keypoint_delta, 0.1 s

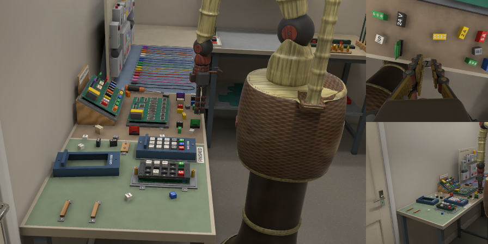R 105 735 1626, 0 100 0, -23 0 97, 17. Base. Camera 797, 2 44 90, 100 -5 0

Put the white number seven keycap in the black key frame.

R491470468497500509503500491 B500500500
